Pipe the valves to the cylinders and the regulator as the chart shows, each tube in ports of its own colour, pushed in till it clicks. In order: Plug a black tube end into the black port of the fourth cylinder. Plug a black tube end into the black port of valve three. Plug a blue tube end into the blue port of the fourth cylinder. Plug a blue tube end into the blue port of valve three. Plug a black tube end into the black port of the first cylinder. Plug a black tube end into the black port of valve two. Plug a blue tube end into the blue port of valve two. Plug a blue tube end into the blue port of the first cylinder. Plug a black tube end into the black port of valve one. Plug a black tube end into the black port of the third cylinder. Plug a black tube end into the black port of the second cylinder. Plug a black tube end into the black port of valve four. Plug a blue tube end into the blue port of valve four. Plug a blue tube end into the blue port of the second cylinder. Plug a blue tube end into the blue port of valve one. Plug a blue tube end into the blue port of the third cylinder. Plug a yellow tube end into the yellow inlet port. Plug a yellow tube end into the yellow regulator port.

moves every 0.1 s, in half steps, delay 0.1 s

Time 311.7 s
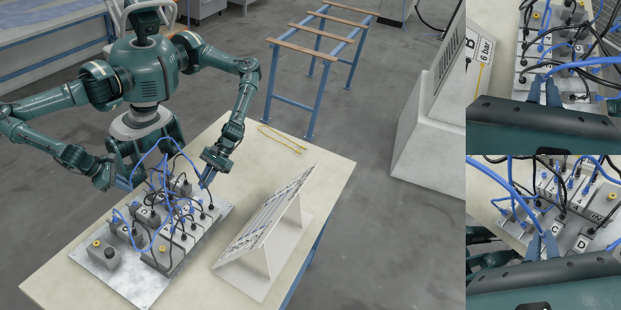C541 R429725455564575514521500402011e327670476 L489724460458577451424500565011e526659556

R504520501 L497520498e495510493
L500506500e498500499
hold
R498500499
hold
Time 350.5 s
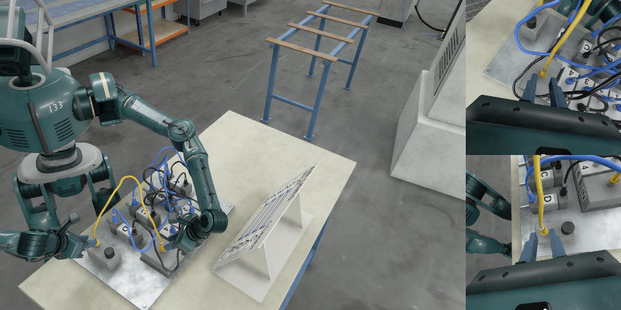C541 R406728406530578556588500453024e316668380 L469723405438577516525500597024e474663464

R495384493473498514500e513398503 L503392500500486497500
R497376498469498516500e521390512 L493388502500484497500e514442537
R495370496465498518500e524388522 L490382503500484497500e508442537
R495376496468498518500e528398530 L490386503500484497500e505446529
R497386498470498515500e527408534 L490398503501486498500e498454522
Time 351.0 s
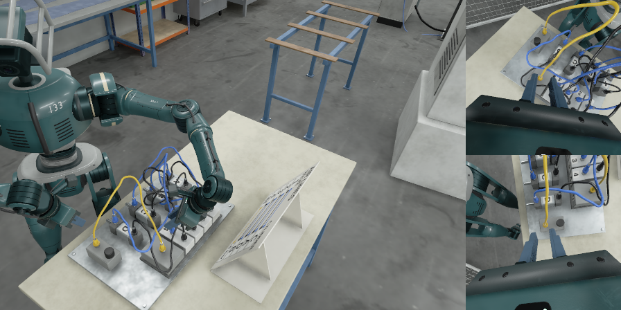C541 R404696403517593532589499455024e321640384 L469693406439579507511500599024e477648473

R497408498476500511500e522428533 L493418502500488500500e499462514
R497432498483500509500e517450527 L497440500500492500500
R498458499489500507500 L497462500500494500500
hold
hold
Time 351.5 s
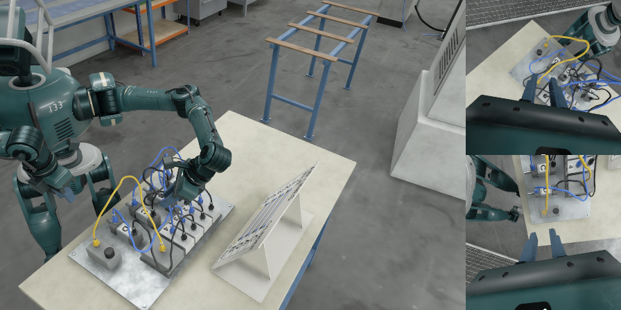C541 R404676403508598516589500455024e324628390 L467676406439579501502500600024e477642476

hold
R500500500
L500500500
hold
L500502500
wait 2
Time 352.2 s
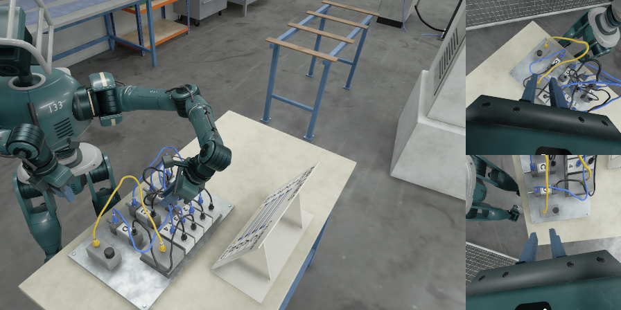C541 R404676403508598516589500455024e324628390 L467676406439579501502500600024e477642476

hold
R491502495501498498540 L508492516500490500540
R479504491501498498540 L516482538500478503540
R462508487503500500540 L529468567499460504540
R447510483504498498540 L539458590499444507540
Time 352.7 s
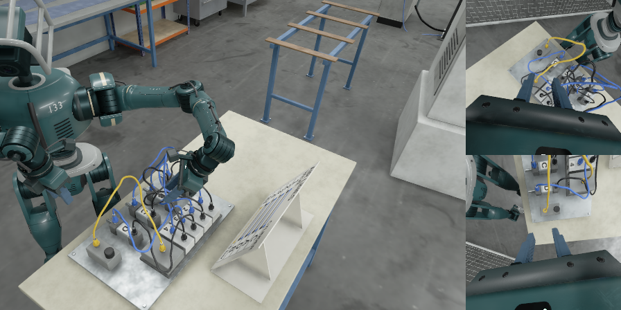C541 R399677401509598517590500456044e320630388 L471673414438578491486500599044e481642489

R438512481505498497540e434512483 L544452609497434507540
R434516483504498498540e432512486 L544454617498428506540
R439520493506498499540e438516489 L543468619498426506540
R446524500506498499539e445518492 L543482619499428504539
R451526504506498499500e445518495 L542492621499428502500
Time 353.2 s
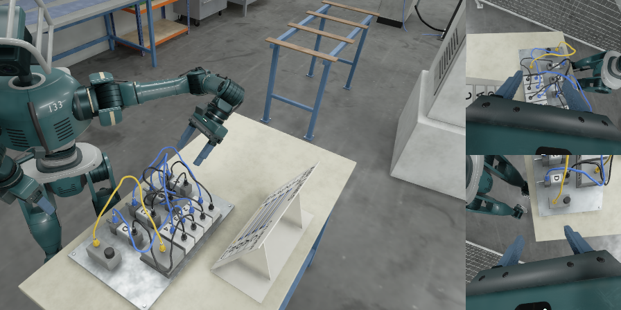C541 R383682398511597522590500457089e302634385 L482663445453574451428500569089e481658531

R451528507504498498500 L541496622499428502500
R451528510504498498500 L538498622499428502500
R451528510504498498500 L539498624500426500500
R450528508506498499500 L543498626500424500500e444562555
R450530508507498498500 L544498630499422502500e431532570
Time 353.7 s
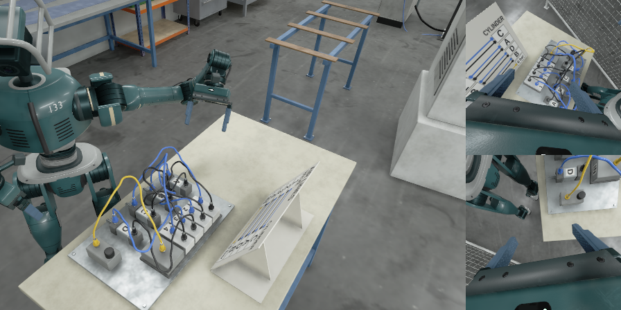C541 R370690401512596526591500459110e288640384 L493662478496571430400500507110e467683551

R451528510 L541500628500426500500e423510577
R454526509504498498500 L537498617501432498500e421496573
R467520507 L528496586501450498500e436488554
R479514504 L519498556500468500500e461490530
R490506500502500501500 L512500527500484500500
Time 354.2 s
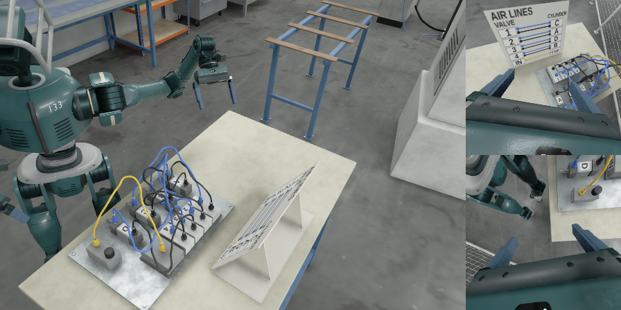C541 R359696403513595530592499460110e277644386 L501662504532571437411500455110e449683567

L504500508500494500500
R500500500
hold
hold
hold
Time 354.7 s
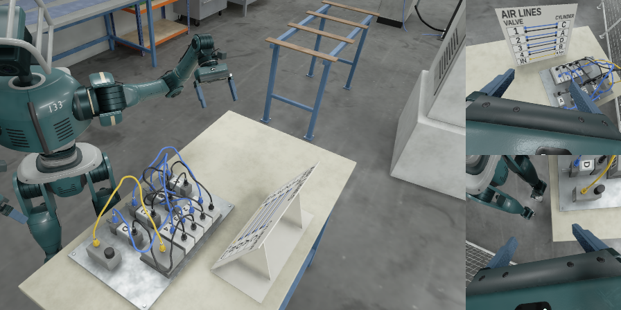C541 R359696403513594530592500460110e277645386 L502662505534571438412500452110e449684567

hold
hold
hold
hold
hold
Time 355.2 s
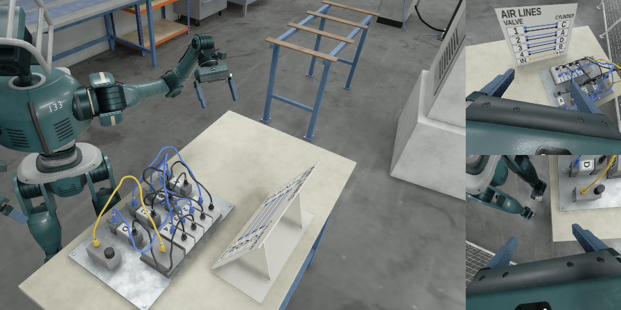C541 R359696403513594530592500460110e277645386 L502662505534571438412500452110e449684567

done
